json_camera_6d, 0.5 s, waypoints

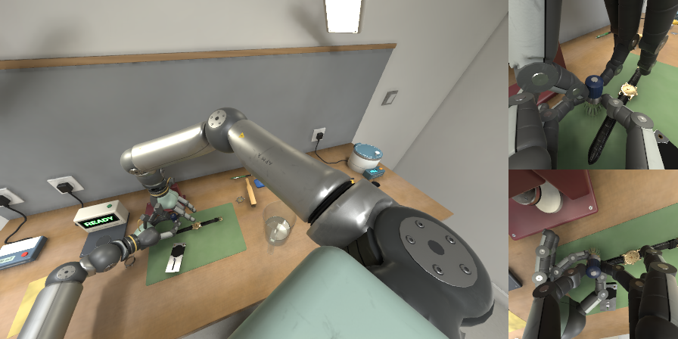R -328 187 688, -1 75 66, 100 -4 6, 18, tips 0 -19 144, 23 77 146, 0 18 145, -23 83 144. L -333 216 705, 50 -21 84, 82 42 -38, 20, tips 0 20 145, 23 -78 145, 0 -18 146, -23 -78 145. Base. Head -39 41. Camera 666, 0 -75 -66
{"right": {"position": [-0.328, 0.187, 0.688], "rotation": [-0.077, -0.661, 0.746, 0.997, -0.043, 0.064], "gripper": 0.018, "thumb": [0.000, -0.019, 0.144], "index": [0.023, 0.077, 0.146], "middle": [0.000, 0.018, 0.145], "ring": [-0.023, 0.083, 0.144]}, "left": {"position": [-0.333, 0.216, 0.705], "rotation": [0.272, -0.884, -0.380, 0.823, 0.418, -0.384], "gripper": 0.020, "thumb": [0.000, 0.020, 0.145], "index": [0.023, -0.078, 0.145], "middle": [0.000, -0.018, 0.146], "ring": [-0.023, -0.078, 0.145]}, "base": [0.000, 0.000, 0.000], "head": [-0.680, 0.721]}

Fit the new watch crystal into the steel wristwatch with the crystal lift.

{"right": {"position": [-0.329, 0.188, 0.688], "rotation": [0.518, -0.563, 0.643, 0.855, 0.355, -0.378], "gripper": 0.003, "thumb": [0.000, -0.004, 0.139], "index": [0.023, 0.078, 0.145], "middle": [0.000, -0.005, 0.136], "ring": [-0.023, 0.089, 0.140]}, "left": {"position": [-0.333, 0.216, 0.705], "rotation": [0.272, -0.884, -0.379, 0.824, 0.418, -0.383], "gripper": 0.005, "thumb": [0.000, -0.004, 0.134], "index": [0.023, -0.078, 0.145], "middle": [0.000, 0.019, 0.125], "ring": [-0.023, -0.078, 0.145]}, "base": [0.000, -0.001, 0.000], "head": [-0.680, 0.721]}
